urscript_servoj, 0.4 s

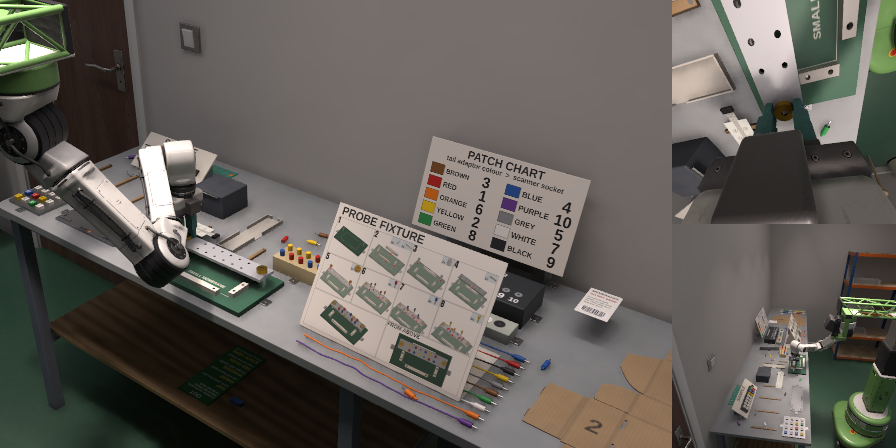R joints 71 43 -101 129 46 -112 148, 704 -17 68, 0 0 -100, -100 6 0, 26. Torso joints 473. Base. Camera -480 -1333 1079, 71 50 -49, 59 -81 3
servoj([1.2354, 0.7418, -1.7574, 2.2538, 0.7984, -1.9488, 2.5756])
rq_move(183)
set_torso([0.473])
set_base([0.000, 0.000, 0.0000])

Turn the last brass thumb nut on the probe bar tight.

servoj([1.2349, 0.7443, -1.7598, 2.2522, 0.7917, -1.9399, 2.5667])
rq_move(143)
set_base([0.000, 0.000, 0.0001])
